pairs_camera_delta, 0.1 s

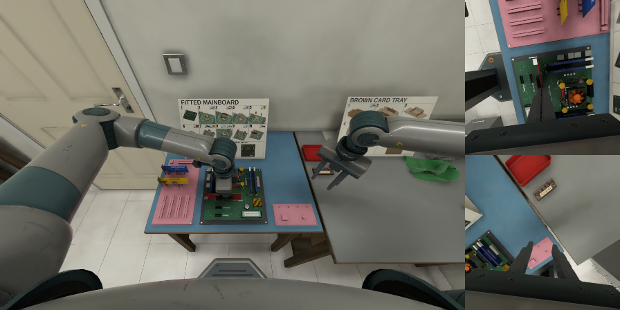R 330 95 618, 0 61 79, 71 56 -43, 50. L -27 154 675, 0 62 79, 0 -79 62, 1. Base. Head 0 52. Camera 719, 0 -61 -79

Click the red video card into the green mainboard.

R: position x=+0 y=+0 z=+0 | L: position x=+0 y=+5 z=+7 grip=-1
